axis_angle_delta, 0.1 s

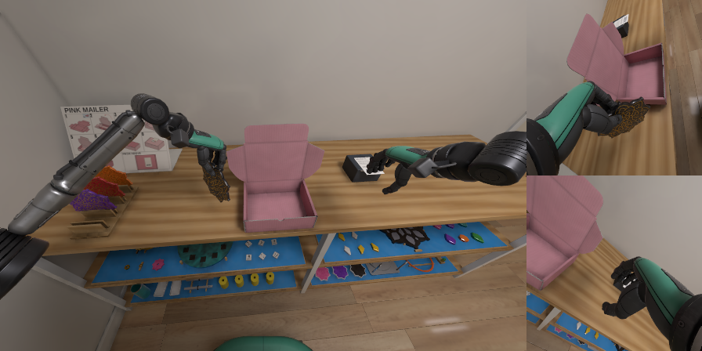R 468 -312 225, 20 4 -98, 96 18 20, 52, tips 15 13 124, 21 80 125, 4 81 125, -13 81 122, -27 83 109. L 513 140 215, -3 4 -100, -61 79 5, 1, tips 16 -37 124, 20 -54 126, 4 -52 125, -13 -50 122, -27 -49 109. Base. Head 0 37. Camera 123 0 548, 74 0 -67, 0 -100 0

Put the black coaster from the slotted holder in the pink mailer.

right position: 0.0 0.0 0.0; rotation: 0.95 -0.12 0.28 0.1; thumb: 0.0 0.0 0.0; middle: 0.0 -0.1 0.1; little: 0.0 -0.1 0.0
left position: 0.6 -5.0 -0.3; rotation: 0.12 0.02 -0.99 9.5; gripper: 0.0; thumb: -0.1 -2.9 -1.4; index: -0.1 2.1 -1.0; middle: 0.1 0.5 -0.3; ring: 0.1 0.4 -0.2; little: 0.0 0.0 0.0
base: 0.0 0.0 0.0
head: 0.1 0.0
